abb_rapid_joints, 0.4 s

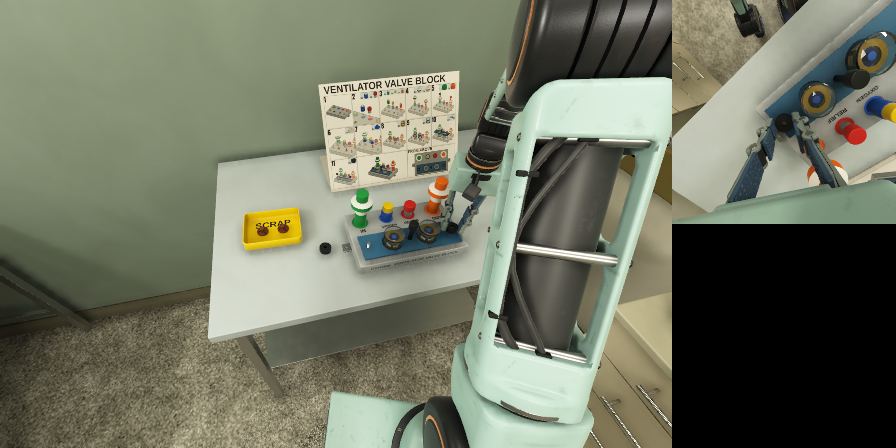R joints -6 28 -20 104 12 50 165, 503 -81 76, 0 0 -100, 8 100 0, 28. Torso joints 327. Base. Camera -2 145 611, 65 8 -75, 13 -99 0
MoveAbsJ [-6.1,28.1,-20.1,103.8,12.2,50.4,165.2], vmax, fine, tool0;
g_MoveTo 28.3;
Set_torso [327.2];
Set_base [0.0,0.0,0.0];

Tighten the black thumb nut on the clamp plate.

MoveAbsJ [-6.2,28.2,-20.3,103.7,12.2,50.6,166.0], vmax, fine, tool0;
g_MoveTo 43.3;
